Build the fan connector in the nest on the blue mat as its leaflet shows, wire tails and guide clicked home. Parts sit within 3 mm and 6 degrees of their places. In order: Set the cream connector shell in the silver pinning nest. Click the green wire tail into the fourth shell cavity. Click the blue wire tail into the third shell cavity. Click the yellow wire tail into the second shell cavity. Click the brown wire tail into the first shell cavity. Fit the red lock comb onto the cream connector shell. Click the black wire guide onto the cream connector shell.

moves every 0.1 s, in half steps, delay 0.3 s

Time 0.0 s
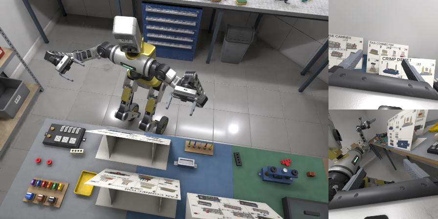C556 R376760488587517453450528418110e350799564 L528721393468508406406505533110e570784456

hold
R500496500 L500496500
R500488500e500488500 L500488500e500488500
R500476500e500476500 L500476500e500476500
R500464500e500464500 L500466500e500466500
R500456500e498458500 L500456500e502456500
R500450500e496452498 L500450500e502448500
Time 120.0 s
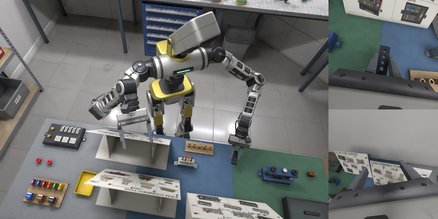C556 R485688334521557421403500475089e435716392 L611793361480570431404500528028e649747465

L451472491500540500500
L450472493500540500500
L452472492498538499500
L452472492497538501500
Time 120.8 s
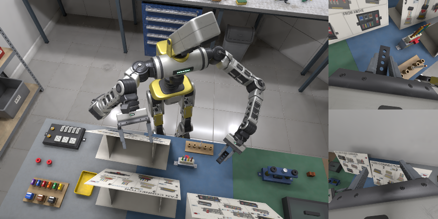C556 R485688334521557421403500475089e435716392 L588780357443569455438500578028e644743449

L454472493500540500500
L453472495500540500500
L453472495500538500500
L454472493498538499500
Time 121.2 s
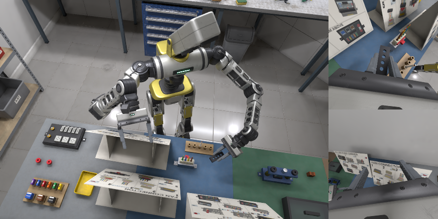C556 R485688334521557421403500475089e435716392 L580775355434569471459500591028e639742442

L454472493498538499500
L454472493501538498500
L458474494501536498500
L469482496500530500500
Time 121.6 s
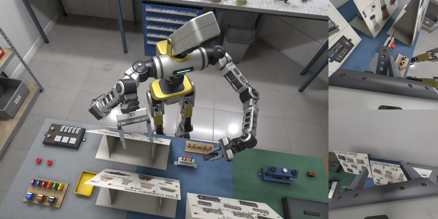C556 R485688334521557421403500475089e435716392 L568768354428569493491500600028e626737427

L483490501500522500500
L493494500500512500500
hold
L500500500
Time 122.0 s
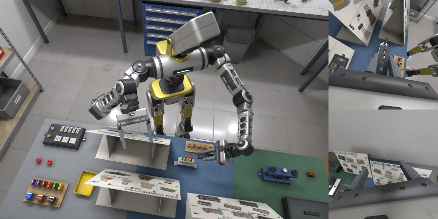C556 R485688334521557421403500475089e435716392 L562764353429569510513500599028e614731419

hold
L497502501
L471506505
L444512508498502499500
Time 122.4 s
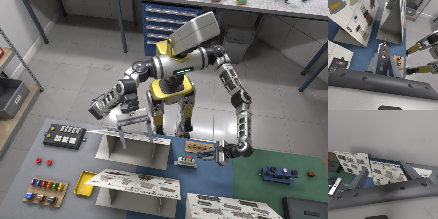C556 R485688334521557421403500474089e435716392 L561764353429570511515500599028e613730418

L433516511
L437518511500500500500
L447518511
L458518508
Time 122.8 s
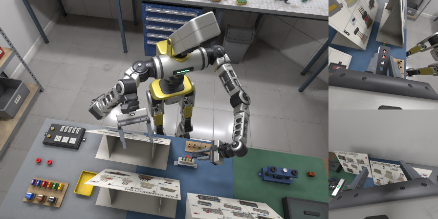C556 R485688334521557421403500475089e435716392 L554765354430570511516500599028e611732418

L471520505
L482520502
L493520500
L497518501
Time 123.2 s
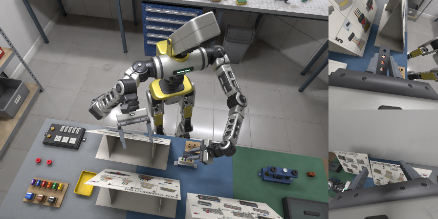C556 R485688334521557421403500475089e435716392 L543770357429570511516500599028e607735418

L500518500
L500520500
L500522500
L500524500
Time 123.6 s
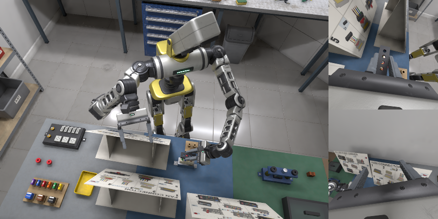C556 R485688334521557421403500475089e435716392 L542773357429570511516500599028e607737418

L500526500
L500528500
L500518500
hold
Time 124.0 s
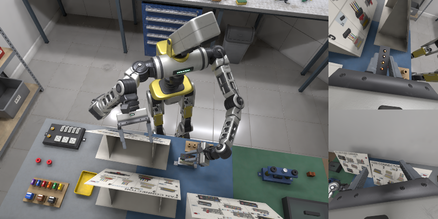C556 R485688334521557421403500475089e435716392 L542778357429570511516500599028e606739418

hold
L502516501
L500530500
L500532500
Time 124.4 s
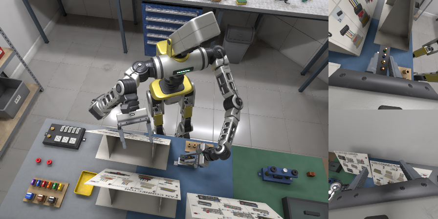C556 R485688334521557421403500475089e435716392 L542781357429570511516500599028e605740418

L500526500
L500522500
L500522500
L498528499
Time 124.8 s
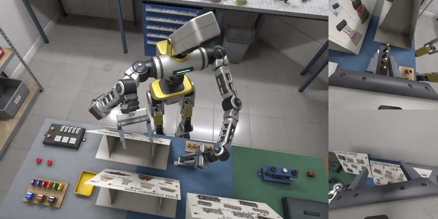C556 R485688334521557421403500475089e435716392 L542787357429570511516500599028e604742419

L500526500499500497500
L500530500
L498534499
L498536499
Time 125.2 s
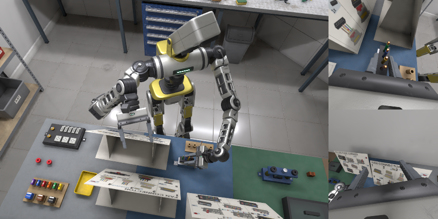C556 R485688335521557421403500474089e435716392 L542788357429569511516500599028e603743419

hold
hold
L500518500
L500504500
L498500499
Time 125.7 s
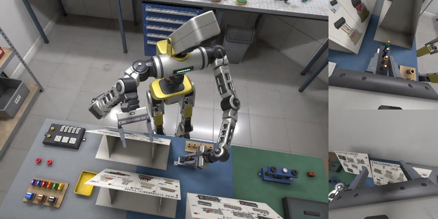C556 R485688335521557421403500474089e435716392 L542788357428569511516501599028e602743419

L498500499499500497515
hold
hold
L500500500
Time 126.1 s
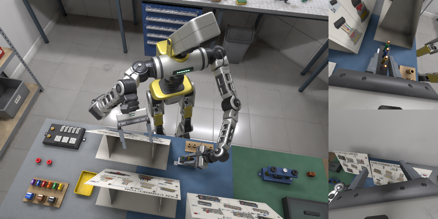C556 R485688334521557421403500475089e435716392 L542788357429570511516500599028e603743419

hold
hold
hold
hold
L508484498
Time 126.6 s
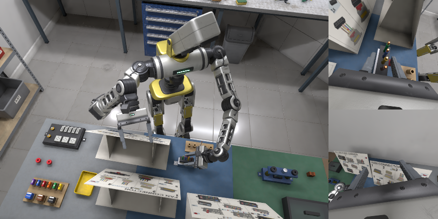C556 R485688334521557421403500474089e435716392 L542788357429570511516500599043e603743419

L518468498
L527456496
L529452495
L529446495
L532442495
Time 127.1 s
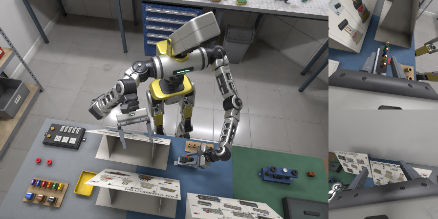C556 R485688334521557421403500474089e435716392 L544784356430570511516500599043e605742419

L535428494
L538416494500500500527
L535424494
L527442496
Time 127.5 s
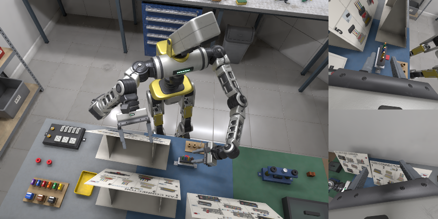C556 R485688334521557421403500474089e435716392 L552770355429570511515500599043e611735418

L516470498
hold
L500500500
hold
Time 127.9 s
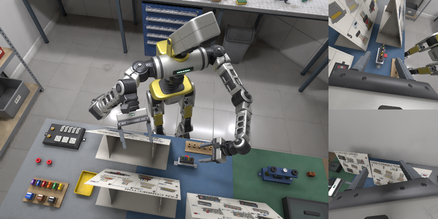C556 R485688334521557421403500474089e435716392 L557757354430570511515501599070e613729418

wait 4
L498502499
hold
L501502498
hold
hold
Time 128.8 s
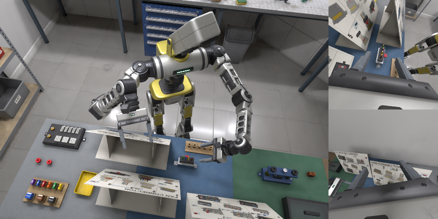C556 R485688334521557421403500475089e435716392 L557757354430570511515500599070e613728418

hold
hold
hold
hold
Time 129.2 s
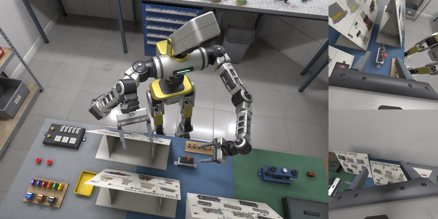C556 R485688334521557421403500474089e435716392 L558758354430570511515500599070e613728418

hold
hold
hold
hold
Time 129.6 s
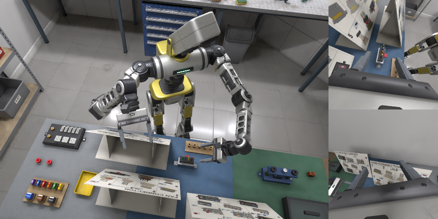C556 R485688334521557421403500474089e435716392 L558757354430570511515500599070e613728418

hold
hold
hold
hold
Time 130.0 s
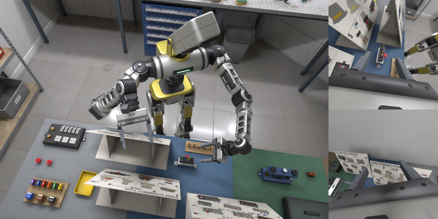C556 R485688334521557421403500474089e435716392 L558757354430570511515500599070e613728418

done
